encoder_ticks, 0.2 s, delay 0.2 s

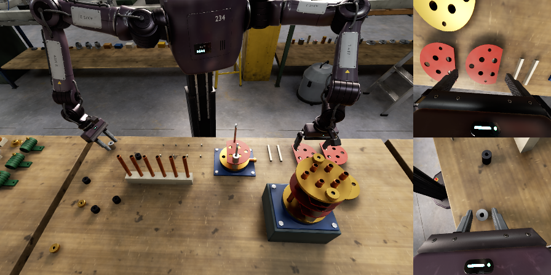R joints 49 115 -120 99 -10 36 -159, 134 -512 28, 27 42 -87, 84 -54 0, 44. L joints 96 51 -124 91 -65 5 -70, 469 323 71, -7 2 -100, -32 -95 0, 110. Torso joints 841. Base. Camera 855 -224 736, -65 16 -75, 29 96 -4
2610,3352,679,3173,1929,2454,238,44,3140,2633,642,3082,1310,2100,1255,110,841,0,0,2048

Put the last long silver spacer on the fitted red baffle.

2604,3344,676,3168,1941,2455,244,4,3140,2632,642,3082,1310,2100,1255,110,840,0,0,2048
